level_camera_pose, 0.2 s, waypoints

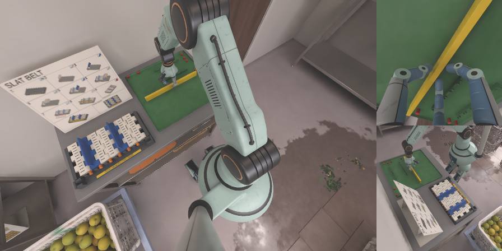R -107 638 556, 0 100 0, -56 0 83, 33, tips 0 -24 147, 21 12 146, -21 12 147. Base. Head -34 68. Camera 1481, 0 92 38, 100 0 0
R473660389500600500444500583033t500500500i500500500m500500500 B500500500 E500500

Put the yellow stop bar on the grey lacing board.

R473660389500600500444500583015t500508500i493496500m508495500 E501500
